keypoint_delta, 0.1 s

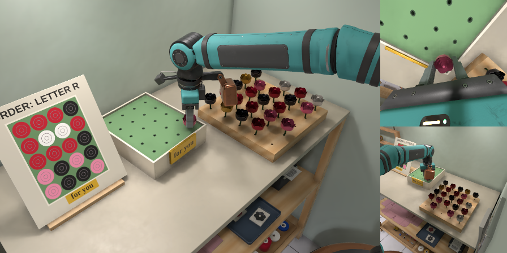R 2 622 810, 0 100 0, -6 0 100, 41. Camera 1515, 0 63 78, 100 -1 0

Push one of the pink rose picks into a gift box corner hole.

R500508499500499505500499496
